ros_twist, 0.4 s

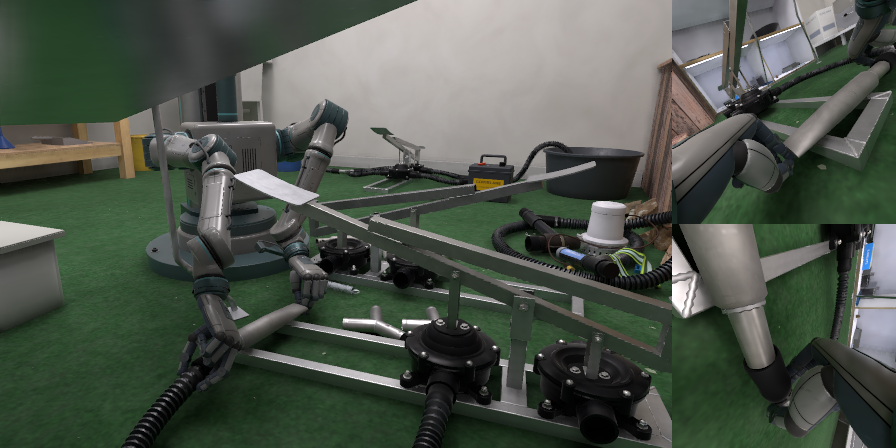R 750 -322 49, 16 -67 -72, 82 49 -28, 33, tips 13 19 122, 17 66 123, 3 68 125, -8 29 64, -17 31 57. L 580 -28 29, 32 -23 -92, -95 -14 -29, 0, tips 17 -46 119, 22 -56 121, 5 -45 120, -8 -30 70, -17 -31 62. Camera 1439 -479 495, -82 51 -26, 53 85 0

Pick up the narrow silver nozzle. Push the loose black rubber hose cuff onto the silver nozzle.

right_twist: {linear: {x: 0.006, y: -0.001, z: -0.006}, angular: {x: 0.00, y: -0.01, z: -0.19}}
right_gripper: {position: 0.019}
right_thumb: {thumb_x: 0.000, thumb_y: 0.000, thumb_z: 0.000}
right_index: {index_x: 0.000, index_y: 0.000, index_z: 0.000}
right_middle: {middle_x: 0.000, middle_y: 0.000, middle_z: 0.000}
right_ring: {ring_x: 0.000, ring_y: 0.000, ring_z: 0.000}
right_little: {little_x: 0.000, little_y: 0.000, little_z: 0.000}
left_twist: {linear: {x: -0.019, y: -0.039, z: 0.092}, angular: {x: 0.00, y: -0.02, z: 0.10}}
left_gripper: {position: 0.000}
left_thumb: {thumb_x: 0.000, thumb_y: 0.002, thumb_z: -0.002}
left_index: {index_x: 0.000, index_y: 0.000, index_z: 0.000}
left_middle: {middle_x: 0.000, middle_y: 0.000, middle_z: 0.000}
left_ring: {ring_x: 0.000, ring_y: 0.000, ring_z: 0.000}
left_little: {little_x: 0.000, little_y: 0.000, little_z: 0.000}
